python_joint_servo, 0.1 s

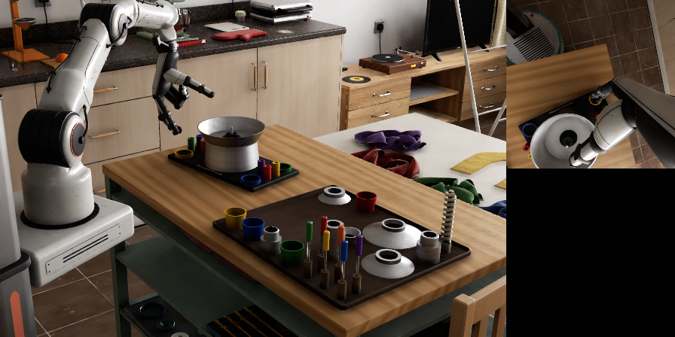R joints -21 52 51 -40 95 -114, 731 148 1042, 21 -71 -67, -23 63 -74, 136, tips 22 -15 175, 34 149 177, 9 148 178, -14 57 98, -30 55 89. Torso joints 595. Base. Camera -938 -1165 1703, 78 51 -37, 55 -84 0
arm.servo_j([-0.361, 0.912, 0.882, -0.694, 1.667, -1.994])
arm.gripper.move(0.136)
arm.move_thumb(0.022, -0.015, 0.175)
arm.move_index(0.034, 0.149, 0.177)
arm.move_middle(0.009, 0.148, 0.178)
arm.move_ring(-0.014, 0.057, 0.098)
arm.move_little(-0.030, 0.055, 0.089)
torso.move(0.595)
base.move(0.000, 0.000, 0.000)

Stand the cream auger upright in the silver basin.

arm.servo_j([-0.358, 0.915, 0.875, -0.692, 1.676, -1.999])
arm.move_thumb(0.021, -0.011, 0.176)
arm.move_index(0.034, 0.147, 0.177)
arm.move_ring(-0.014, 0.057, 0.094)
arm.move_little(-0.030, 0.055, 0.085)
